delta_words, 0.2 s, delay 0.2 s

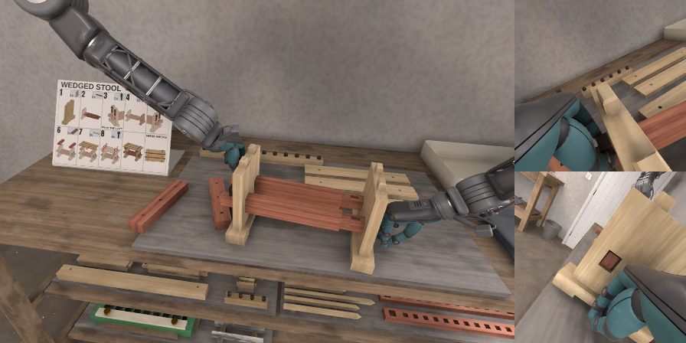R 336 498 511, -23 97 6, -94 -23 25, 0, tips 15 43 123, 24 51 125, 5 50 125, -10 41 60. L -26 413 662, 27 96 -7, -27 0 -96, 8, tips 19 -30 124, 16 -60 125, 7 -45 63, -10 -43 56. Base. Camera 544, 2 52 85, 100 -4 0

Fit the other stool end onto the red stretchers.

R left 24 away 6 tipaway 0t500503499i499498499m500499500r500500500 L down 6 near 1 tipaway 0 close 8t500470488i505528486m500500500r500500500 B500500500
